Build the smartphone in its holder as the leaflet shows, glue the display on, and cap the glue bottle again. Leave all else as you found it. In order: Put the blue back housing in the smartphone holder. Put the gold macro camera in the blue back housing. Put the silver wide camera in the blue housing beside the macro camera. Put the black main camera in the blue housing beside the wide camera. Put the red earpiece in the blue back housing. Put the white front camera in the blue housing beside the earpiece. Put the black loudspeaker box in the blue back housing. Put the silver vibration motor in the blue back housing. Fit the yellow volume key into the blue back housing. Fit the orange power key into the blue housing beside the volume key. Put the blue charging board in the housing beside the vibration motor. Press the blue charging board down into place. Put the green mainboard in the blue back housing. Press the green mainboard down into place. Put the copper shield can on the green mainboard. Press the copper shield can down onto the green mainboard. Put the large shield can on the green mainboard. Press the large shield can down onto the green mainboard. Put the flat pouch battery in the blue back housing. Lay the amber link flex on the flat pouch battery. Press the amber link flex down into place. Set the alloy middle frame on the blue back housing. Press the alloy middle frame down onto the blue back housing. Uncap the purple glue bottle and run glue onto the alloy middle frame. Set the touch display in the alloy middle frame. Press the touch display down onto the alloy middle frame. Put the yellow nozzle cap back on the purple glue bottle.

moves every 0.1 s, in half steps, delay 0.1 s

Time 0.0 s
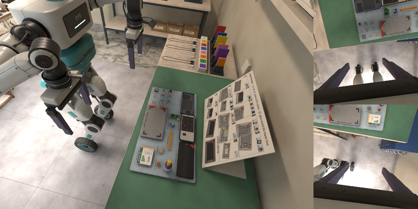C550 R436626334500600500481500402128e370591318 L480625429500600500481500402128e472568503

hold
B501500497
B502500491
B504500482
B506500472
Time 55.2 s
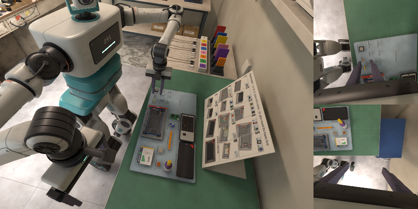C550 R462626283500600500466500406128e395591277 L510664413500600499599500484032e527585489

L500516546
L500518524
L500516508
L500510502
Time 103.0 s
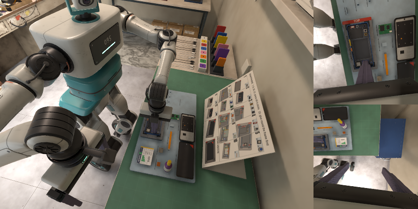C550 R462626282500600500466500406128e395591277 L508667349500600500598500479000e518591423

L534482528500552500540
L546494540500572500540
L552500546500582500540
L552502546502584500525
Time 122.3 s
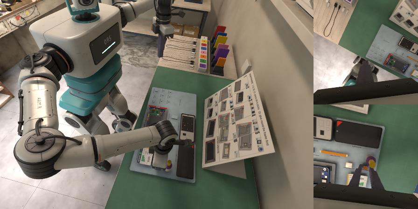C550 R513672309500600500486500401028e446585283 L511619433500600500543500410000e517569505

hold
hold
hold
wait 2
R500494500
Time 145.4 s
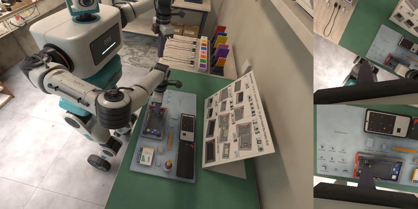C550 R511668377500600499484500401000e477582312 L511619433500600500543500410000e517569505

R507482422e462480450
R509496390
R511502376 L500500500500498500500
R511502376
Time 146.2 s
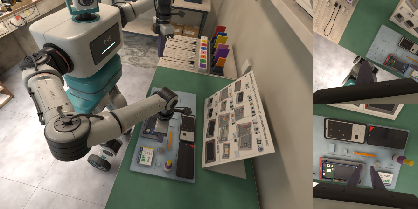C550 R516665333500600500484500401034e455582289 L511619433500600500544500410000e517569505

R504516462
R502518486
R500512496
hold
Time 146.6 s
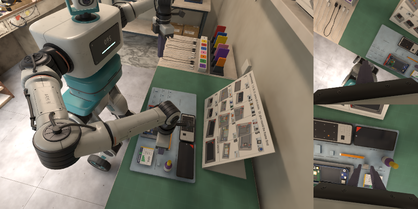C550 R516669325500600500484500401034e454583288 L511619433500600500544500410000e517569505

hold
hold
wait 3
R502510502
R502520502
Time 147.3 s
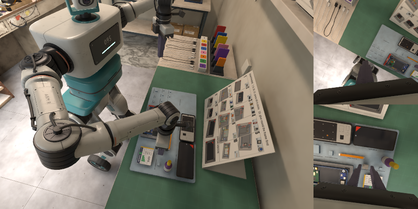C550 R516669325500600499484500401034e454584288 L511619433500600500544500410000e517569505

R502518500
R502512500
hold
hold
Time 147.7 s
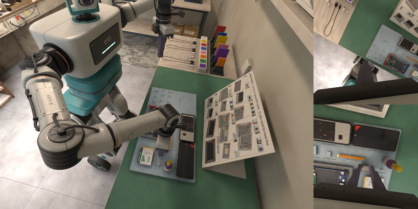C550 R517672325500600499484500401034e454585288 L511619433500600500544500410000e517569505

R500500500500500500487
hold
hold
hold
hold
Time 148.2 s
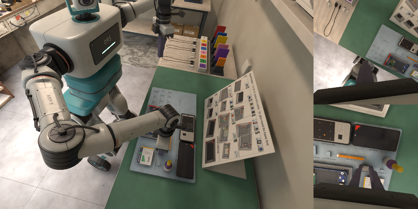C550 R517672325500600499484499401024e454585288 L511619433500600500544500410000e517569505

hold
R500500500500500500497
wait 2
R500492500
R500484502
R498476514e502484502
R494472530e504480504
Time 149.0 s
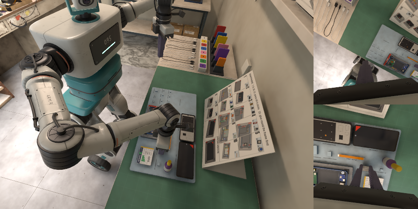C550 R517670326500600499484500401023e454583288 L511619433500600500544500410000e517569505

R488480562e516484512
R481490592e536492526
R481494604e542492532
R481496606
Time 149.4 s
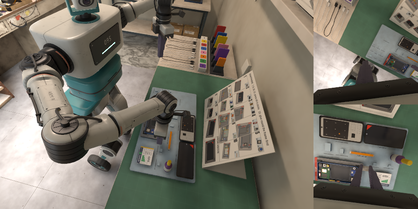C550 R513666341500600499484499401023e461580293 L511619433500600500544500410000e517569505

R481496606
R481494606
R479496602
R481498592
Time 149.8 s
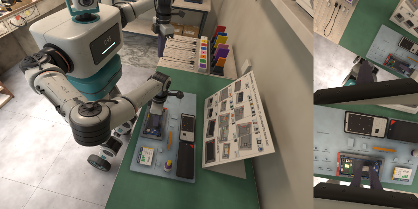C550 R509665365500600499484499401023e472580305 L511619433500600500544500410000e517569505

R488504570
R492510548
R496514526
R498516510
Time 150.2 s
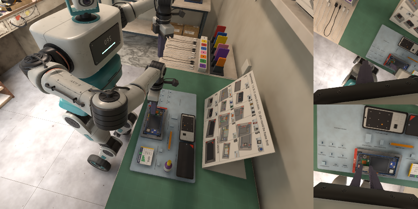C550 R506666378500600499484499401023e477581312 L511619433500600500544500410000e517569505

hold
hold
hold
hold
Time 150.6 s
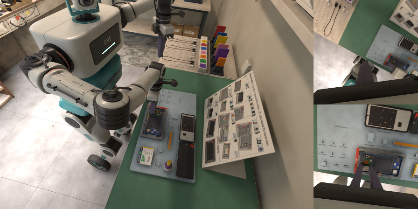C550 R506668379500600499484499401023e477582312 L511619433500600500544500410000e517569505

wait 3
R500504500
R502506500
R502506500
R500504500500500500503
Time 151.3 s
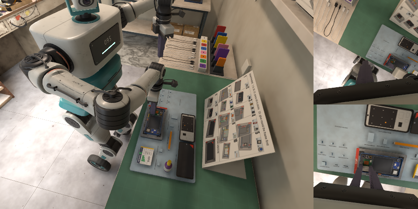C550 R506669379500600499484499401023e477583312 L511619433500600500544500410000e517569505

hold
hold
hold
hold
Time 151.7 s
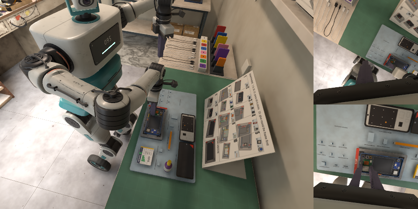C550 R506669379500600499484499401026e477583312 L511619433500600500544500410000e517569505

hold
R500494500
R500490500
R500492500
R500496500
hold
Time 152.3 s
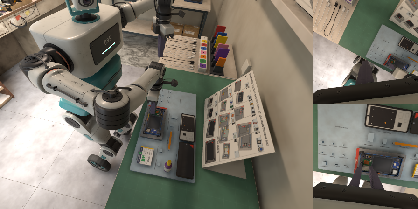C550 R506668379500600499484499401026e477582312 L511619433500600500544500410000e517569505

hold
R500500500500500500474
hold
hold
hold
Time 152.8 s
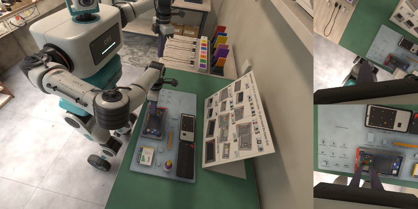C550 R506668379500600499484499401009e477582312 L511619433500600500544500410000e517569505

hold
hold
R500502500
R498504500
R498506500
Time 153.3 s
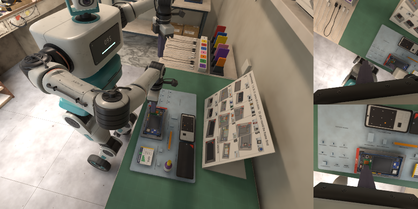C550 R506668379500600499484499401000e477582312 L511619433500600500544500410000e517569505

R498508500
R500508500
R500508500
hold
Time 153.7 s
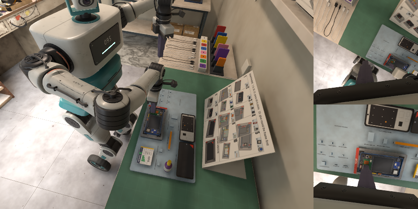C550 R506669379500600499484500401000e477583312 L511619433500600500544500410000e517569505

R500506500
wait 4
R500498500
R498490498
R498478484
R496472462500500500540e476474468
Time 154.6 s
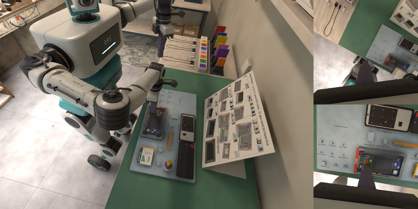C550 R506668379500600499484499401000e477583312 L511619433500600500544500410000e517569505

R493482428500500500540
R487494398500500500540
R485500386500500500540
R485500384500500500540
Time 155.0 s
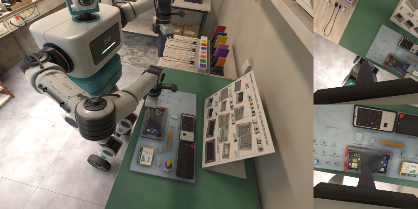C550 R504664361501600500484500401004e464579296 L511619433500600500544500410000e517569505

R485500384500500500540
R485500386498500502540
R487500388498500502533e426498459
R489502396e432498468
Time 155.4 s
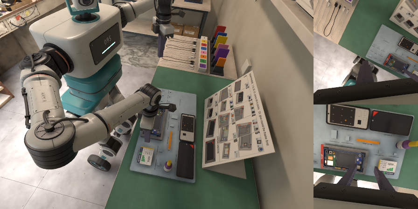C550 R501664335500600500484500401086e446580283 L511619433500600500544500410000e517569505

R491506416
R492512440
R496516466
R498516488
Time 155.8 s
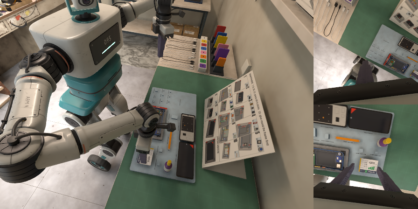C550 R499666319500600500484500401088e437581280 L511619433500600500544500410000e517569505

R500510498
hold
hold
hold
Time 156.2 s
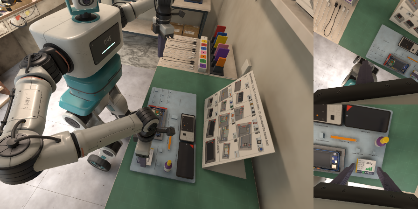C550 R499668318500600500484500401088e437582280 L511619433500600500544500410000e517569505

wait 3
R500510500
R498520502
R498520500
R500512500
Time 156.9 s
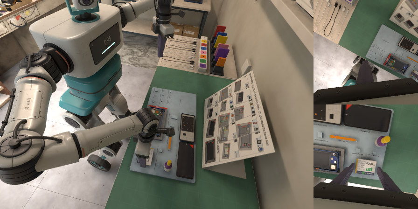C550 R499670318500600500484500401088e438583280 L511619433500600500544500410000e517569505

hold
hold
R500500500500500500486
hold
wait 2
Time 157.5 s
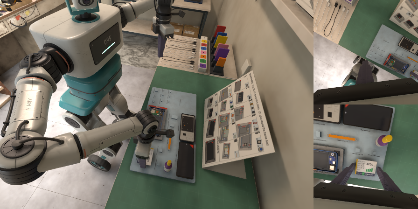C550 R499672318500600500484500401088e438583280 L511619433500600500544500410000e517569505

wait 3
R500500500500500500495
hold
hold
R500492500
R500484502
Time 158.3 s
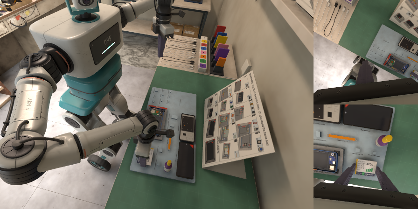C550 R499671318500600500484500401077e438583280 L511619433500600500544500410000e517569505

R504476514
R508472532
R516478566
R521488596e570484532
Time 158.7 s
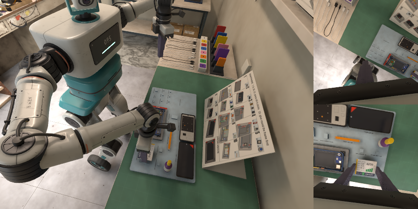C550 R501666326500600500484500401077e443581282 L511619433500600500544500410000e517569505

R523494608
R525494608
R523494604
R521496596
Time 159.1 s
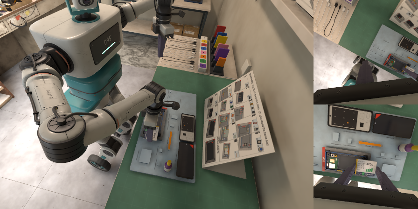C550 R505665350500600499484499401077e460579293 L511619433500600500544500410000e517569505

R515502576
R510508554
R506512528
R504514510
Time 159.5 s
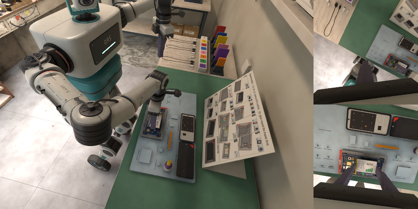C550 R508666362500600499484499401077e469581301 L511619433500600500544500410000e517569505

R502510502
R500504500
hold
hold
hold
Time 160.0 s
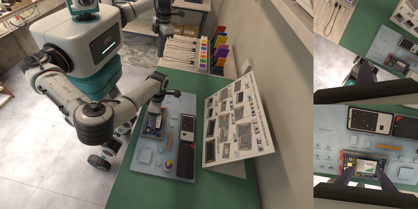C550 R508667362500600500484500401077e469582301 L511619433500600500544500410000e517569505

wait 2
R500502500
R500504500
R500506500
R500506500
hold
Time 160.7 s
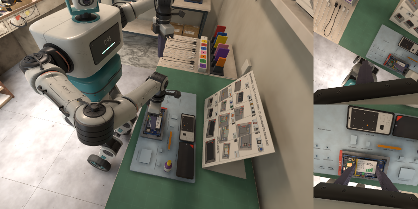C550 R508669362500600500484500401077e469582301 L511619433500600500544500410000e517569505

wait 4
R500500500500500500514
R500500500500500500503
hold
hold
hold
